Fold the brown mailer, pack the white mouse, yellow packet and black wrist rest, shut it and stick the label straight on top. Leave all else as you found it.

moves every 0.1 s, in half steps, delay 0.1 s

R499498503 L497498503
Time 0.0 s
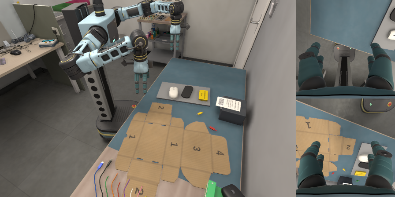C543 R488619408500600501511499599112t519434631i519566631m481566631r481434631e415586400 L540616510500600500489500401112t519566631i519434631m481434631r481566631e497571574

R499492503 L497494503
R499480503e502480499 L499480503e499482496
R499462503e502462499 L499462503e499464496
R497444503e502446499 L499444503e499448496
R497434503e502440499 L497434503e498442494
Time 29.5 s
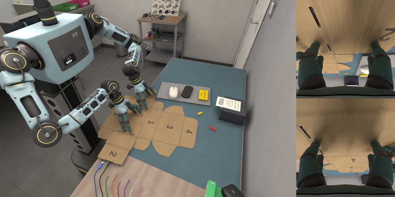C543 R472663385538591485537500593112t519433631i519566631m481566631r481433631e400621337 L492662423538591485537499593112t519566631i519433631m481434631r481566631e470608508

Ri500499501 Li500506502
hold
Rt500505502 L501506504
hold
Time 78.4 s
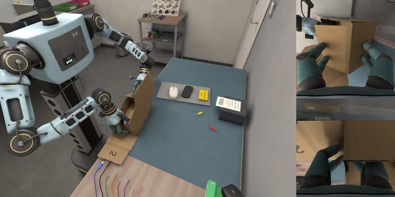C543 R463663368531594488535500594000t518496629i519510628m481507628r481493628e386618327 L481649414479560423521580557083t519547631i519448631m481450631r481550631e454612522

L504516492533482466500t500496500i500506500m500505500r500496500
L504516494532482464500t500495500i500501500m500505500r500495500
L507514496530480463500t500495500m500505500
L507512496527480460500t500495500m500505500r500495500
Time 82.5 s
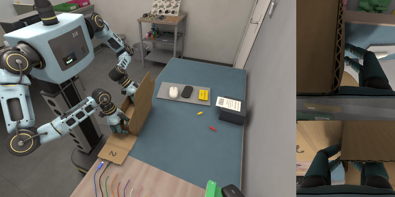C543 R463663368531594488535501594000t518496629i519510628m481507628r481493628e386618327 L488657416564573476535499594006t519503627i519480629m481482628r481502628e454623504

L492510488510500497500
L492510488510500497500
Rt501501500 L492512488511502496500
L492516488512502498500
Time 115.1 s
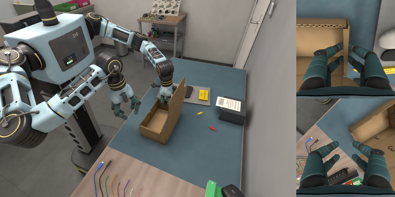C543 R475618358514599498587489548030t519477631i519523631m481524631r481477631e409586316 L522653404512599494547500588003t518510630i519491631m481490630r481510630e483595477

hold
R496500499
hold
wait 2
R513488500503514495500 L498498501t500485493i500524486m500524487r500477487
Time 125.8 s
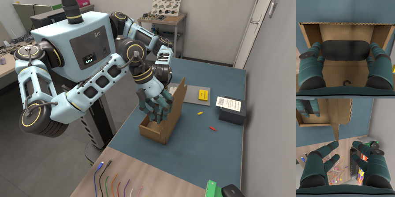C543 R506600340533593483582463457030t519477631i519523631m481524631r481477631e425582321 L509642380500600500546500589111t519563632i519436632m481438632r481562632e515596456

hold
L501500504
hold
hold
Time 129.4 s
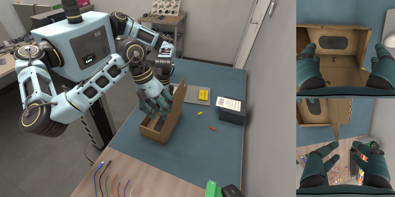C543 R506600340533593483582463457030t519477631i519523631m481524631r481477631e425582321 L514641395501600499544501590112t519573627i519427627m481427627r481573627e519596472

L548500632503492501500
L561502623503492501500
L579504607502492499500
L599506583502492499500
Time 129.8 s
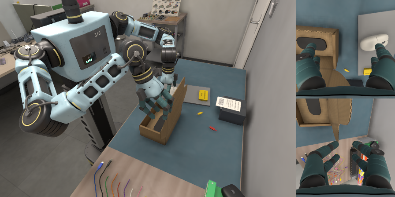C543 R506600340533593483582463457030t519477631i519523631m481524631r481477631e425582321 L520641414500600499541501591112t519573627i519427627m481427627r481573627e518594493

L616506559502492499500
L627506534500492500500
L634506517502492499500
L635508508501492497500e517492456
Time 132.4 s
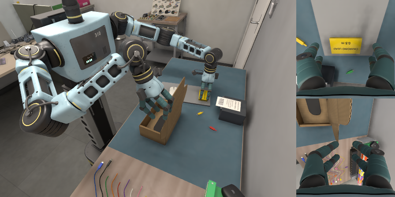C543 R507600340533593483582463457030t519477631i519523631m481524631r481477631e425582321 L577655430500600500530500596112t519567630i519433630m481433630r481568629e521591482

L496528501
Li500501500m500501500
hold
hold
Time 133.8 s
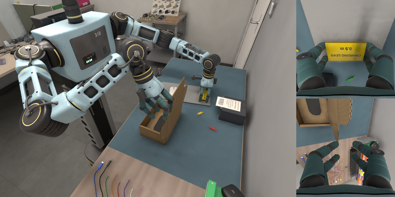C543 R507600340533593483582463457030t519477631i519523631m481524631r481477631e425582321 L577662430500600500530500596088t519553631i519448631m481448631r481553631e520594480

Lt500499500i500503500m500503500r500496500
Lt500495501i500509501m500509501r500490501
Lt500491501i500514501m500514501r500484501
L496488501i500515501m500515501
L498470501t500491501r500485501
L487448500
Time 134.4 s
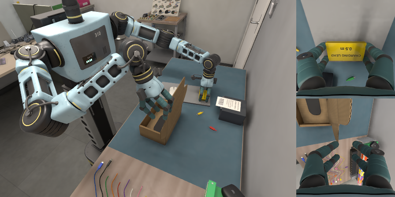C543 R507600340533593483582463457030t519477631i519523631m481524631r481477631e425582321 L577661430500600500530500596084t519551631i519451631m481451631r481551631e520594480

L466430499
L434428498500502500500e502480556
L402442496500504500500
L378460494501506502500
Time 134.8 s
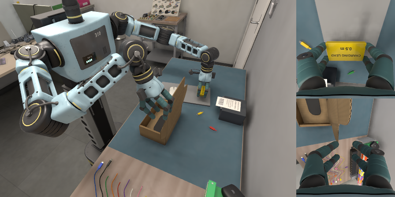C543 R507600340533593483582463457030t519477631i519523631m481524631r481477631e425582321 L571651429501600500530500595084t519551631i519451631m481451631r481551631e521591486

L365472494501508502500
L361476493501508502500
L362476489501508502500
L365476479501508502500
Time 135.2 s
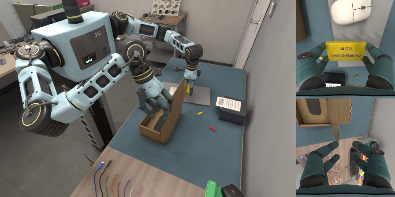C543 R506600340533593483582463457030t519477631i519523631m481524631r481477631e425582321 L550646428501600500534500594084t519551631i519451631m481451631r481551631e519590498

L368478463501508504500
L379482441501508504500
L395488417499508503500
L412492398499508503500
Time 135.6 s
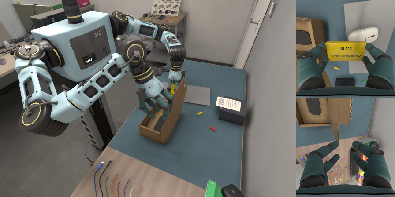C543 R506600340533593483582463457030t519477631i519523631m481524631r481477631e425582321 L529642421501600500538499592084t519551631i519451631m481451631r481551631e518592498

L428494385499508503500e509520386
L439496377500508500500e503512375
L444498375500508500500
L446498375500508500500
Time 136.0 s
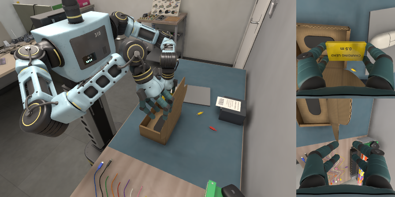C543 R507600340533593483582463457030t519477631i519523631m481524631r481477631e425582321 L517642402500600501542499591084t519551631i519451631m481451631r481551631e519596480

L448498374498508501500
L457498394497506499500
L471498436
L487498473497502499500
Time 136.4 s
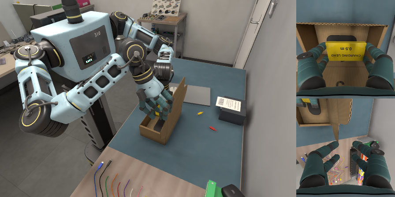C543 R506600339533593483582463457030t519477631i519523631m481524631r481477631e425582321 L510642382500600501546499589084t519551631i519451631m481451631r481551631e516596459

L496498495
hold
hold
hold
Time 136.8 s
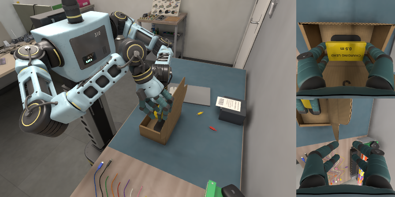C543 R506600340533593483582463457030t519477631i519523631m481524631r481477631e425582321 L509642380500600500546500589084t519551631i519451631m481451631r481551631e515596456

hold
hold
L501500504
hold
hold
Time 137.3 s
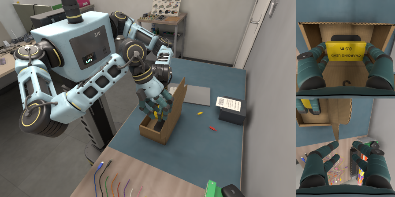C543 R506600339533593483582463457030t519477631i519523631m481524631r481477631e425582321 L509642380500600500546500589084t519551631i519451631m481451631r481551631e515596456

L499498503
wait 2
L504532499
L508566498
L510588497
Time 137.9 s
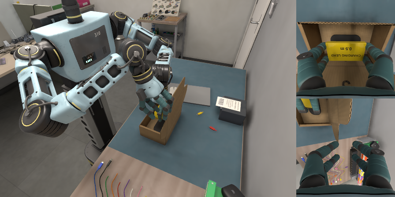C543 R506600340533593483582463457030t519477631i519523631m481524631r481477631e425582321 L509643380500600500546500589084t519551631i519451631m481451631r481551631e515596456

L508588498
L504572499
L501552502
L499530503
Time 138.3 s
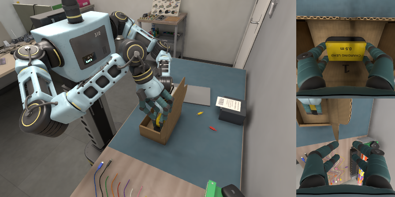C543 R506600339533593483582463457030t519477631i519523631m481524631r481477631e425582321 L511657379500600500546500589084t519551631i519451631m481451631r481551631e512601456

hold
hold
hold
hold
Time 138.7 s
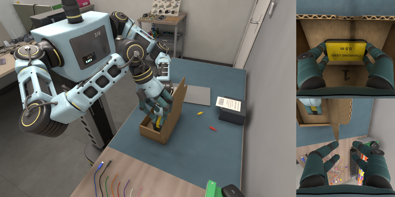C543 R506600339533593483582463457030t519477631i519523631m481524631r481477631e425582321 L511661379500600500547500589084t519551631i519450631m481450631r481551631e512602456

Lt500496501i500507501m500507501r500493501
Lt500499500i500499500m500499500r500499500
Lt500502500i500498500m500498500r500502500
Lt500504500i500496500m500496500r500504500
Lt500508500i500492500m500492500r500508500
Lt500508500i500492500m500492500r500507500
Lt500504500i500495500m500495500
Lr500501500
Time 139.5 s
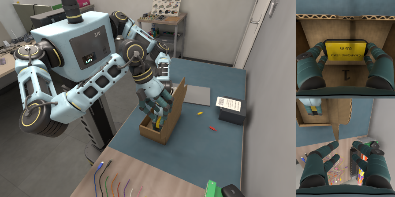C543 R506600340533593483582463457030t519477631i519523631m481524631r481477631e425582321 L511661379500600500546500589100t519559631i519442631m481442631r481558631e512602456

L499486503
L499464503
L495434504
L489404506
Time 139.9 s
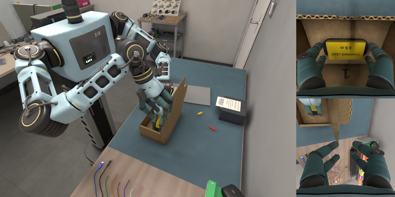C543 R506600339533593483582463457030t519477631i519523631m481524631r481477631e425582321 L511659380500600500546500589103t519559631i519441631m481441631r481559631e512602456

L491400518500506500500
L502418539500518500500
L513448559500530500500e529474549
L522474573503540501500
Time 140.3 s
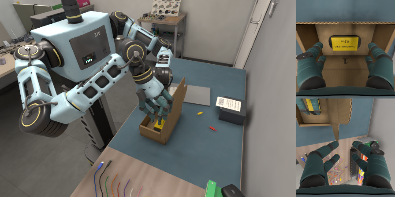C543 R506600339533593483582463457030t519477631i519523631m481524631r481477631e425582321 L510644382500600499549500587103t519559631i519441631m481441631r481559631e515597458

L526490580503544501500
L527496584503546501500
L527500584500546500500
L527500584500546500500
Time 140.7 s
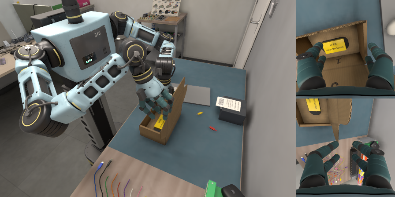C543 R506600340533593483582463457030t519477631i519523631m481524631r481477631e425582321 L514641394500600500568500573103t519559631i519441631m481441631r481559631e519595470

L527500582502546499500
L527500582503546501500
L529502581503546501500
L531502580502546499500
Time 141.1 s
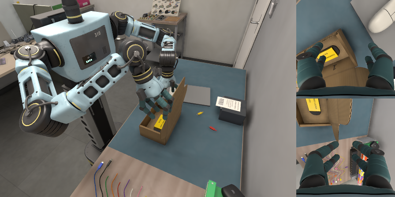C543 R506600340533593483582463457030t519477631i519523631m481524631r481477631e425582321 L519641408500600499585500552103t519559631i519441631m481441631r481559631e520592484

L533504580500546500500
L532504578500546500500
L534506577502546499500
L534508577502546499500
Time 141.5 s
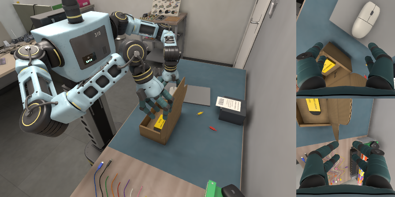C543 R506600340533593483582463457030t519477631i519523631m481524631r481477631e425582321 L524642421500600499596500527103t519559631i519441631m481441631r481559631e519589498

L536508577502546499500
L538510576500546500500
L531508561500538500500
L517504539500524500500
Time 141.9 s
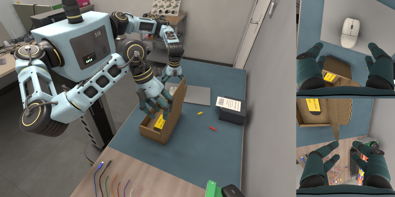C543 R506600340533593483582463457030t519477631i519523631m481524631r481477631e425582321 L531643434500600500600500501103t519559631i519441631m481441631r481559631e516585509

L508500516
hold
hold
hold
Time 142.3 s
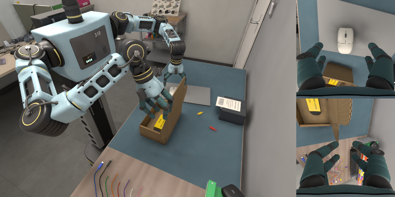C543 R507600340533593483582463457030t519477631i519523631m481524631r481477631e425582321 L533644439500600499600500490103t519559631i519441631m481441631r481559631e514583513

hold
hold
hold
L496500499
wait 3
L498528501500502500500t500495500i500506500m500506500r500494500
L498556501500504500500t500489500i500512500m500512500r500488500
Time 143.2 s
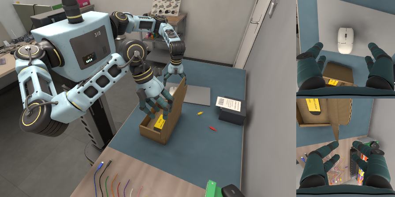C543 R507600340533593483582463457030t519477631i519523631m481524631r481477631e425582321 L533644439500600500600500490103t519559631i519441631m481441631r481559631e514583513

L497578499500506500500t500489500i500512500m500512500r500488500
L497578499500506500500t500490500i500511500m500510500r500490500
L496566501t500498500i500505501m500505501r500495501
L496548501499502498500t500497500i500504500m500504500r500497500
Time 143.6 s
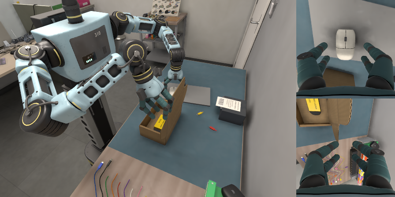C543 R507600340533593483582463457030t519477631i519523631m481524631r481477631e425582321 L533655438499600500599501488079t519548632i519452631m481452631r481548631e514587511

L496528501i500504500m500504500r500496500
Lt500494500i500509500m500509500r500491500
Lt500500499i500501500m500501500r500499500
Lt500495500i500506500m500506500r500494500
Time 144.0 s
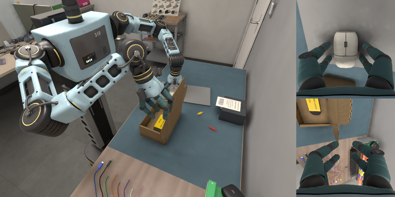C543 R506600340533593483582463457030t519477631i519523631m481524631r481477631e425582321 L533661439500600500599500487070t519544632i519458631m481458631r481542631e513589511

Lt500501500i500496500m500496500r500504500
hold
Lt500496500i500504500m500504500r500496500
Lt500496499i500504499m500504499r500496499
Li500504499m500504499
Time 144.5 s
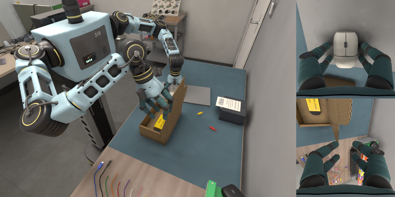C543 R507600340533593483582463457030t519477631i519523631m481524631r481477631e425582321 L533661439500600500599500487065t519541631i519460632m481459632r481541632e513589511

Lt500495500i500505500m500505500r500495500
Lt500495500i500505500m500505500r500495500
Lt500495500i500505500m500505500r500495500
Lt500495500i500505500m500505500r500495500
Lt500495500i500505500m500505500r500495500
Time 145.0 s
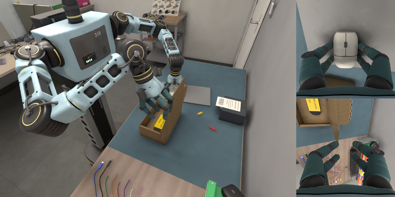C543 R507600340533593483582463457030t519477631i519523631m481524631r481477631e425582321 L533661439500600500599500487052t519535631i519466631m481466631r481534631e513589511

Lt500495500i500505500m500501500r500499500
Lt500498499i500504499m500504499r500496499
Lt500495499i500510498m500510498r500490498
Lt500492498i500515497m500516497r500485497
L497488499
L497470499t500492499m500514498
L492446494500494500500i500513497
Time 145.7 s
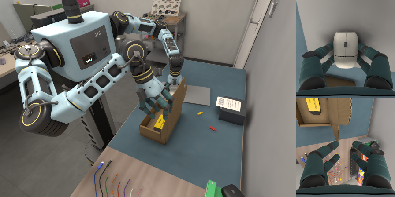C543 R507600340533593483582463457030t519477631i519523631m481524631r481477631e425582321 L533661439500600500599500487046t519532630i519469631m481468631r481532631e513589511

L480428483500486500500
L464424468500474500500e515486480
L449436454500464500500
L441452443500456500500
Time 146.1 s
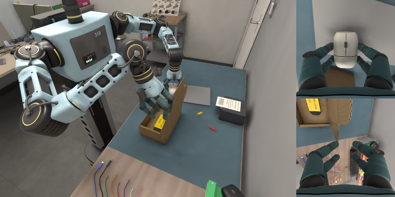C543 R507600340533593483582463457030t519477631i519523631m481524631r481477631e425582321 L530651436500600499600500494046t519532631i519469631m481468631r481532631e514586511

L442466439500454500500
L445474434501452502500
L452478430501452502500
L457482426500452500500
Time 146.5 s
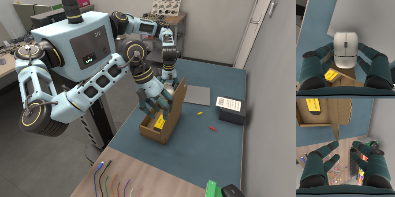C543 R507600340533593483582463457030t519477631i519523631m481524631r481477631e425582321 L521644426500600500598500519046t519532631i519469631m481468631r481532631e517588503

L463486420500452500500
L468490416500450500500
L474494414500450500500
L478496413500450500500
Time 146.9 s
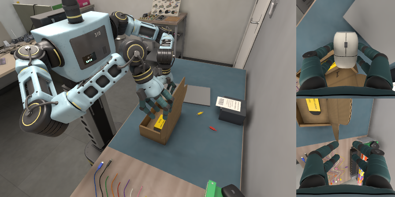C543 R506600340533593483582463457030t519477631i519523631m481524631r481477631e425582321 L515642413500600500589500546046t519532631i519469631m481468631r481532631e520593489

L479496410498452501500
L481498409497452499500
L481498409497452499500
L483498409497452499500
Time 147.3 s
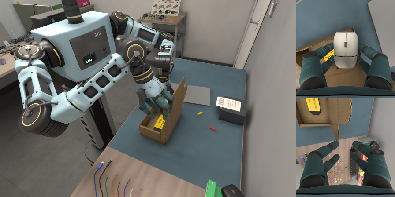C543 R506600340533593483582463457030t519477631i519523631m481524631r481477631e425582321 L512642398500600501572500569046t519532631i519469631m481468631r481532631e519596473

L483498409497452499500
L486498425499460498500
L489498455499474498500
hold
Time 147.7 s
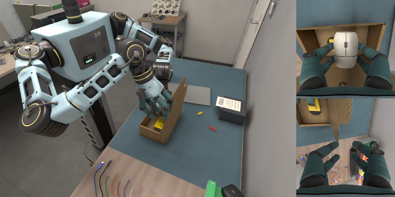C543 R506600339533593483582463457030t519477631i519523631m481524631r481477631e425582321 L509642383500600501551500586046t519532631i519469631m481468631r481532631e516597458

hold
L499498503498500501500
hold
L500504500
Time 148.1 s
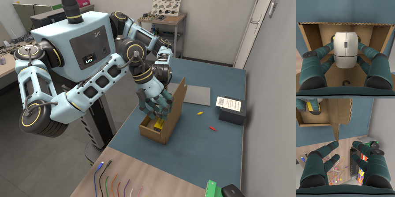C543 R506600340533593483582463457030t519477631i519523631m481524631r481477631e425582321 L509642380500600501546499589046t519532631i519469631m481468631r481532631e515597456

L506528498
L511554494
L513570496
L510572497e491516499
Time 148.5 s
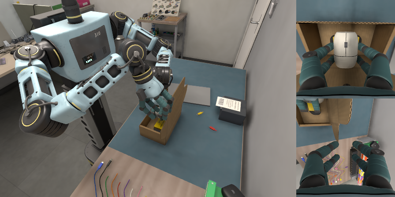C543 R506600339533593483582463457030t519477631i519523631m481524631r481477631e425582321 L510646380500600500546500589046t519532631i519469631m481468631r481532631e514598456

L504558499
L501542502
L499524503
L499510503
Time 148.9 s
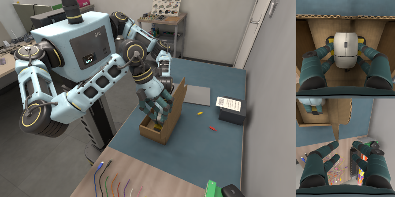C543 R506600339533593483582463457030t519477631i519523631m481524631r481477631e425582321 L511656379500600501546500589046t519532631i519469631m481468631r481532631e513600456

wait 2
Lt500494499i500510498m500510498r500490498
Lt500498500i500503500m500503500r500496500
Lt500501500i500499500m500499500r500501500
Lt500503500i500497500m500497500r500503500
Lt500505500i500495500m500495500r500505500
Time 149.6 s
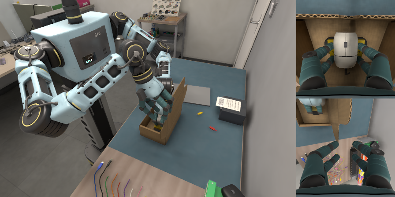C543 R506600340533593483582463457030t519477631i519523631m481524631r481477631e425582321 L511658379500600500547500589049t519533631i519467631m481467631r481533631e513601456

Lt500506500i500494500m500495500r500505500
Lt500504500i500496500r500503500
Lt500501500m500498500
L499496503
L499478503
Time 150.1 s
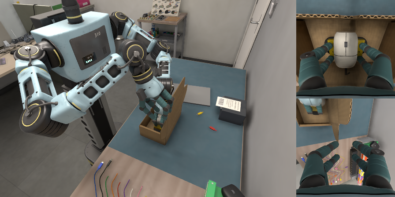C543 R506600340533593483582463457030t519477631i519523631m481524631r481477631e425582321 L511658379500600500546500589059t519538631i519462631m481462631r481538631e513601456

L497454503
L492422507
L489404516496500501500
L499418542485500507500
